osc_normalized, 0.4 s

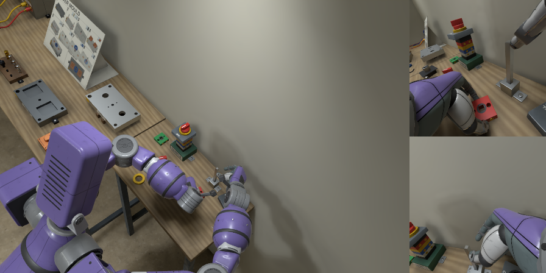R 663 -98 139, -1 73 -68, 100 1 0, 13, tips 15 27 124, 15 67 125, 7 44 74, -10 41 66. L 571 -58 15, 29 -11 -95, -33 -94 0, 29, tips 15 -16 125, 15 -74 125, 6 -44 72, -10 -40 64. Base. Camera 52 -519 1310, 45 40 -80, 75 -66 9

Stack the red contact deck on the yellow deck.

[0.000, 0.000, 0.000, 0.000, 0.000, 0.000, 0.73, 0.000, 0.000, 0.000, 0.000, 0.000, 0.000, 0.000, 0.000, 0.000, 0.000, 0.000, 0.000, 0.000, 0.000, 0.152, 0.000, 0.000, 0.000, 0.73, 0.005, -0.027, -0.005, 0.002, 0.015, -0.002, 0.000, 0.000, -0.017, 0.000, -0.005, -0.020, 0.000, 0.000, 0.000]
